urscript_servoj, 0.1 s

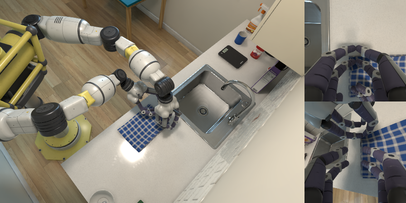R joints 105 -12 -118 72 -124 68 51, 914 186 970, 81 -5 -58, -40 -77 -50, 50, tips 30 -38 235, 29 38 235, -29 37 235, -29 -38 235. L joints 94 9 -92 44 94 -72 95, 1028 92 965, 28 -20 -94, -50 -86 3, 0, tips 30 13 234, 29 -10 234, -29 -11 234, -29 12 234. Torso joints 605. Camera 961 -421 2160, -6 47 -88, 96 28 8
servoj([1.8395, -0.2142, -2.0549, 1.2643, -2.1651, 1.1854, 0.8976]) # right
rq_move(192) # right
set_thumb([0.030, -0.038, 0.235]) # right
set_index([0.029, 0.038, 0.235]) # right
set_middle([-0.029, 0.037, 0.235]) # right
set_ring([-0.029, -0.038, 0.235]) # right
servoj([1.6489, 0.1546, -1.6103, 0.7642, 1.6468, -1.2584, 1.6594]) # left
rq_move(255) # left
set_thumb([0.030, 0.013, 0.234]) # left
set_index([0.029, -0.010, 0.234]) # left
set_middle([-0.029, -0.011, 0.234]) # left
set_ring([-0.029, 0.012, 0.234]) # left
set_torso([0.605])

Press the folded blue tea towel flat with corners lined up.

servoj([1.8384, -0.2143, -2.0557, 1.2643, -2.1674, 1.1844, 0.9011]) # right
rq_move(191) # right
set_middle([-0.029, 0.038, 0.234]) # right
servoj([1.6409, 0.1535, -1.6097, 0.7607, 1.6423, -1.2524, 1.6570]) # left
set_thumb([0.030, 0.011, 0.233]) # left
set_index([0.029, -0.006, 0.233]) # left
set_middle([-0.029, -0.009, 0.233]) # left
set_ring([-0.029, 0.010, 0.233]) # left
